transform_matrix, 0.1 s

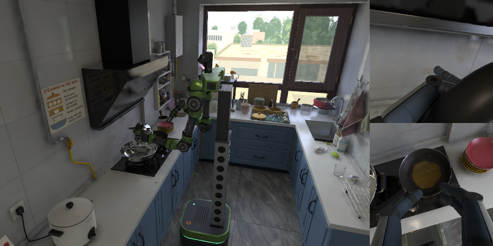R 481 -322 487, 56 -13 -82, -24 -97 0, 34, tips 0 -26 145, 12 25 146, -12 25 147. L 720 70 539, 98 -21 0, -21 -98 -1, 0, tips 0 13 146, 12 35 59, -12 33 58. Base. Camera -236 1931 1437, 21 -90 -38, -97 -23 0
right matrix: 0.792 -0.240 0.561 0.481 -0.199 -0.971 -0.135 -0.322 0.577 -0.005 -0.817 0.487; gripper: 0.034; thumb: 0.000 -0.026 0.145; index: 0.012 0.025 0.146; middle: -0.012 0.025 0.147
left matrix: 0.001 -0.207 0.978 0.720 -0.008 -0.978 -0.207 0.070 1.000 -0.007 -0.002 0.539; gripper: 0.000; thumb: 0.000 0.013 0.146; index: 0.012 0.035 0.059; middle: -0.012 0.033 0.058
base: 0.000 0.000 0.000

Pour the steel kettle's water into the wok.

right matrix: 0.792 -0.240 0.562 0.480 -0.199 -0.971 -0.135 -0.322 0.578 -0.005 -0.816 0.487; thumb: 0.000 -0.027 0.145; index: 0.012 0.025 0.147
left matrix: 0.025 -0.206 0.978 0.719 0.052 -0.977 -0.207 0.072 0.998 0.056 -0.013 0.541; thumb: 0.000 0.011 0.144; index: 0.012 0.002 0.025; middle: -0.012 -0.015 0.018
